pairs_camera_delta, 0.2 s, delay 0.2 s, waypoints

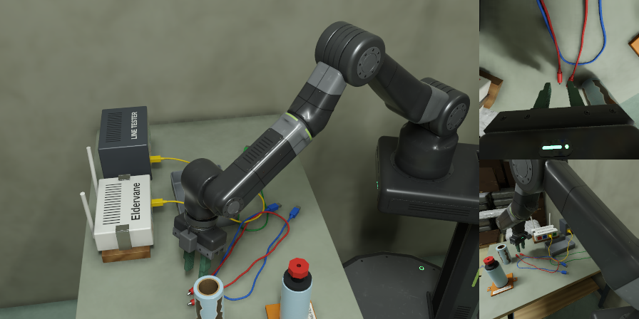R -94 237 1133, -12 87 48, 76 39 -52, 32. Base. Camera 939, 0 -79 -61

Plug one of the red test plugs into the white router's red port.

position x=-2 y=+26 z=+16 rotation rx=+0.1 ry=+0.4 rz=+0.4 grip=-8 | base forward=+0 left=+0 turn_left=+0.0
